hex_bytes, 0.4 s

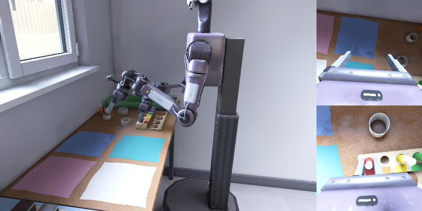R -107 547 1323, -30 95 6, 20 1 98, 25. L -251 421 1178, -49 87 8, 15 -1 99, 110. Base. Camera 606, 0 33 95, 100 -1 0

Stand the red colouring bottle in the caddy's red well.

7FD800805800800800A81800800800800800800000800800800
